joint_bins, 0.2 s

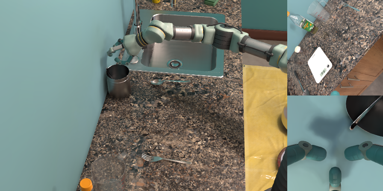R joints 54 79 -36 56 -136 56 83, 503 -856 1111, 61 -55 -57, 57 80 -16, 28, tips 0 -22 133, 19 11 133, -19 11 133. L joints 74 43 -29 143 -124 98 -99, 395 70 1251, 46 -74 -50, -89 -40 -23, 142, tips 0 82 147, 71 -41 147, -71 -41 147. Torso joints 397. Camera 1139 314 2196, -39 -58 -71, -81 59 -3

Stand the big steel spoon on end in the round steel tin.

121 137 126 141 132 131 130 51 128 128 128 128 128 128 128 128 128 128 128 128 128 128 128 128 255 128 128 128 128 128 128 128 128 128 128
